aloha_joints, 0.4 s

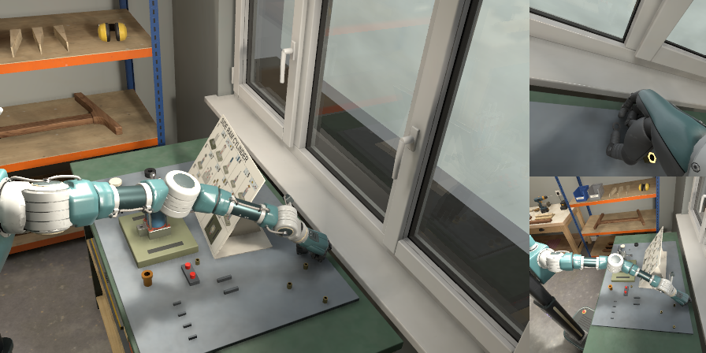R joints 65 48 124 35 -72 -30 -5, 351 -834 790, 26 -1 -96, -2 -100 0, 14, tips 17 26 106, 17 67 108, 7 44 74, -10 40 66, -21 39 59. Torso joints 701. Base. Camera -884 -515 1920, 82 -10 -56, -9 -99 6
[1.126, 0.832, 2.167, 0.607, -1.264, -0.527, -0.080, 0.15, 0.017, 0.026, 0.106, 0.017, 0.067, 0.108, 0.007, 0.044, 0.074, -0.010, 0.040, 0.066, -0.021, 0.039, 0.059, 0.701, 0.000, 0.000, 0.000]

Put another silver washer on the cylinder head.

[1.111, 0.834, 2.171, 0.592, -1.264, -0.524, -0.067, 0.15, 0.017, 0.026, 0.106, 0.018, 0.067, 0.108, 0.007, 0.044, 0.074, -0.010, 0.040, 0.065, -0.021, 0.039, 0.059, 0.701, 0.000, 0.000, 0.000]
